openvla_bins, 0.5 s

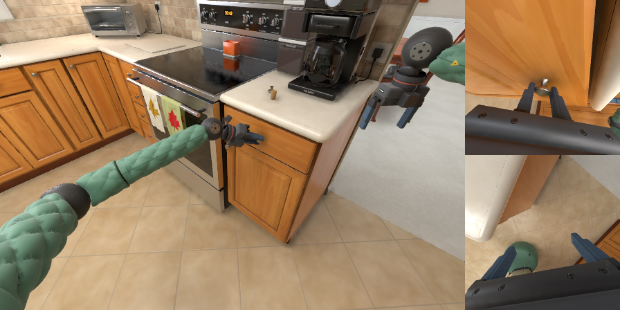R 458 -94 609, 0 76 65, 100 -3 4, 110. L 110 -62 841, 90 17 39, 43 -37 -83, 30. Camera 551, 0 -76 -65

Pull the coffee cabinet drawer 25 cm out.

128 128 126 128 128 128 255 72 168 80 128 128 128 0
